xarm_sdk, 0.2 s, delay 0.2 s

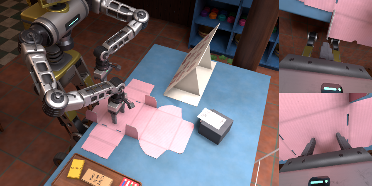R 401 -143 17, 0 0 -100, -4 -100 0, 69. L 241 9 42, 0 0 -100, -4 -100 0, 0. Base. Camera 826 -891 1023, -28 66 -70, 92 40 1
right.set_servo_cartesian([401.3, -142.6, 17.5, 179.8, 0.2, -2.1])
right.set_gripper_position(534)
left.set_servo_cartesian([241.1, 8.6, 42.1, 179.7, 0.1, -2.1])
left.set_gripper_position(0)
base.move(0.0, 0.0, 0.0)

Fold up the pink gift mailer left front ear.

right.set_servo_cartesian([401.0, -142.1, -1.6, 180.0, 0.0, -2.1])
left.set_servo_cartesian([268.7, 7.2, 61.3, 179.7, 0.0, -2.0])
base.move(-0.2, -0.1, 0.0)
